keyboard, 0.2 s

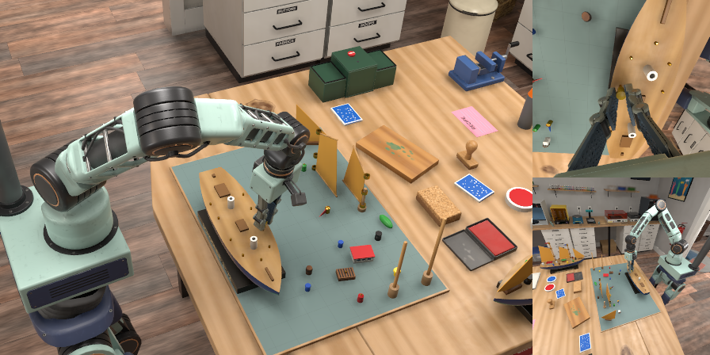R 26 1123 1050, -14 98 12, -66 0 -75, 15. Base. Camera 1254, 2 69 73, 100 -3 0

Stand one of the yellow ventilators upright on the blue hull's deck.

> f4 x14
